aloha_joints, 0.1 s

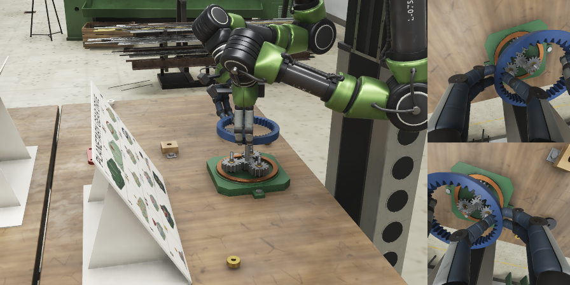R joints -13 -28 135 45 -104 101, 244 -99 139, -3 5 -100, 25 -97 -5, 8, tips 0 -13 145, 12 12 146, -12 12 146. L joints -29 -18 128 45 -105 106, 259 28 139, -5 -4 -100, -47 -88 6, 8, tips 0 12 144, 12 -13 145, -12 -13 145. Torso joints 761. Base. Camera 708 1060 622, -31 -86 -41, -94 34 0
[-0.501, -0.319, 2.242, 0.791, -1.829, 1.842, 0.06, 0.000, 0.012, 0.144, 0.012, -0.013, 0.145, -0.012, -0.013, 0.145, -0.225, -0.493, 2.360, 0.780, -1.822, 1.769, 0.06, 0.000, -0.013, 0.145, 0.012, 0.012, 0.146, -0.012, 0.012, 0.146, 0.761, 0.000, 0.000, 0.000]

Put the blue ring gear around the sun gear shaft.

[-0.494, -0.322, 2.151, 0.793, -1.785, 1.805, 0.00, 0.000, -0.008, 0.135, 0.012, 0.003, 0.139, -0.012, 0.002, 0.139, -0.208, -0.489, 2.265, 0.787, -1.792, 1.720, 0.00, 0.000, 0.009, 0.134, 0.012, -0.003, 0.140, -0.012, -0.003, 0.139, 0.761, 0.000, 0.000, 0.000]
